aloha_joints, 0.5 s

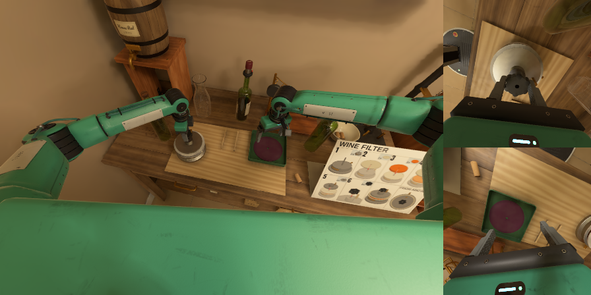R joints 78 39 -101 99 -103 74 42, 570 -182 194, 0 0 -100, -36 93 0, 100. L joints 57 37 -76 92 64 -84 144, 592 195 149, 0 0 -100, 100 3 0, 47. Torso joints 904. Base. Head 3 58. Camera 126 4 800, 52 3 -85, 5 -100 0
[0.991, 0.647, -1.324, 1.597, 1.109, -1.467, 2.521, 0.43, 1.358, 0.683, -1.755, 1.729, -1.796, 1.287, 0.725, 0.91, 0.904, 0.000, 0.000, 0.000, 0.053, 1.014]

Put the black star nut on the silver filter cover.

[0.980, 0.641, -1.327, 1.584, 1.099, -1.455, 2.517, 0.34, 1.358, 0.683, -1.755, 1.729, -1.796, 1.287, 0.725, 0.91, 0.904, 0.000, 0.000, 0.000, 0.054, 1.013]
